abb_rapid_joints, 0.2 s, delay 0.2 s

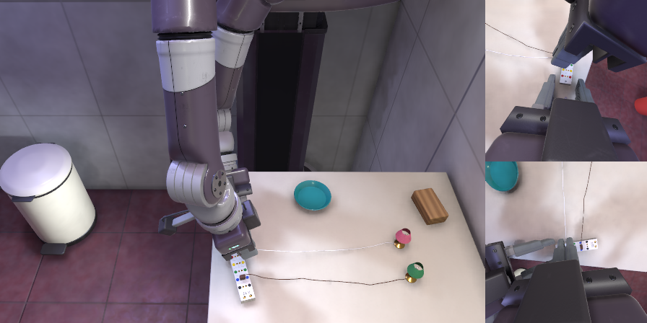R joints -4 70 23 55 29 39 -125, 521 -89 58, -8 30 -95, 96 27 1, 5. L joints -53 88 11 62 84 -46 -24, 485 -114 33, 75 19 -64, 26 -97 1, 42. Torso joints 850. Camera 879 -89 703, -65 -1 -76, -1 100 -1
T_ROB_R: MoveAbsJ [-4.2,70.0,23.1,55.3,29.2,38.5,-125.4], vmax, fine, tool0;
T_ROB_R: g_MoveTo 4.9;
T_ROB_L: MoveAbsJ [-53.3,87.5,11.2,62.5,84.1,-45.8,-23.7], vmax, fine, tool0;
T_ROB_L: g_MoveTo 41.9;
Set_torso [850.3];

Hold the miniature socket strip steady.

T_ROB_R: MoveAbsJ [-4.2,70.9,22.9,54.5,29.2,38.4,-125.3], vmax, fine, tool0;
T_ROB_R: g_MoveTo 0.0;
T_ROB_L: MoveAbsJ [-53.0,88.6,11.0,61.4,83.9,-45.6,-23.9], vmax, fine, tool0;
